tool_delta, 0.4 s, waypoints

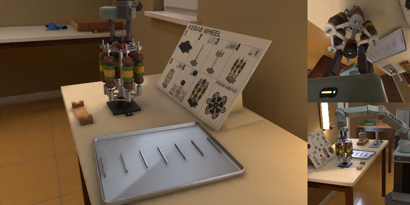R -84 136 789, 0 100 1, 99 0 -14, 41. Base. Camera 390, 1 42 91, 100 -1 0

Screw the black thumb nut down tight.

R515491500500500394500 B500500500
